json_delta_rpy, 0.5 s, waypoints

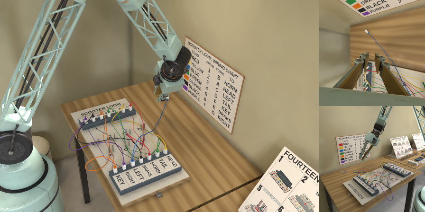R 599 -324 172, 43 36 -83, -57 -60 -56, 24. Camera -566 -784 1029, 75 30 -59, 39 -92 4

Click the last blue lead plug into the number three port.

{"arm": {"position": {"x": 146.1, "y": 24.1, "z": -17.0}, "rotation": {"roll": -25.0, "pitch": -10.9, "yaw": 24.5}}}
